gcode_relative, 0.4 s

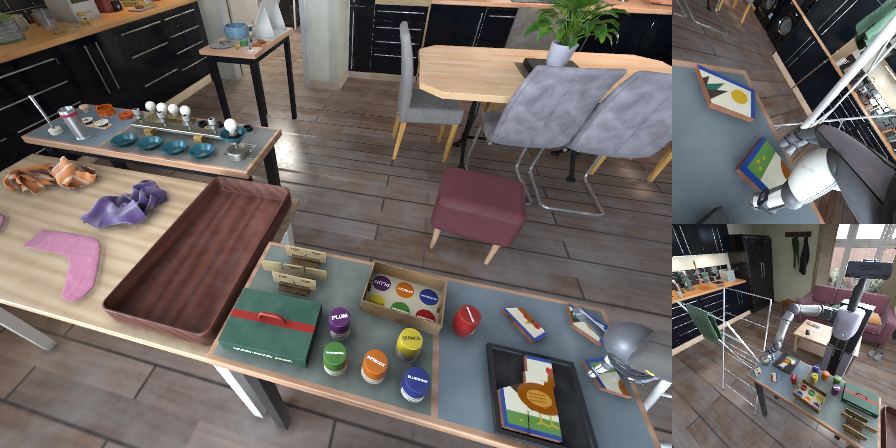R 544 -392 869, -1 1 -100, 46 -89 -1, 64, tips 13 1 105, 20 77 106, 6 78 105, -8 34 55. Base. Camera 125 31 1511, 64 29 -71, 41 -91 0

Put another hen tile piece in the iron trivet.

G91 G1 X0.4 Y0.1 Z-9.4 A-0.2 B-0.6 C0.1 S63.8
